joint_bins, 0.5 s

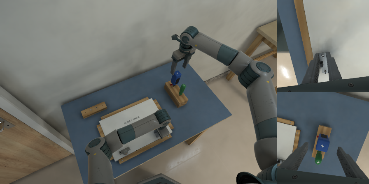R joints 82 36 -80 70 -98 93 19, 738 -309 264, 0 0 -100, 24 -97 0, 85. L joints 49 6 -82 96 -131 96 3, 460 -78 40, 0 0 -100, 99 14 0, 20. Torso joints 869. Base. Camera 187 144 1086, 49 -17 -85, -32 -95 1

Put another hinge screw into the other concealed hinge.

128 128 128 128 128 128 128 168 138 153 142 132 142 127 104 40 128 128 128 128
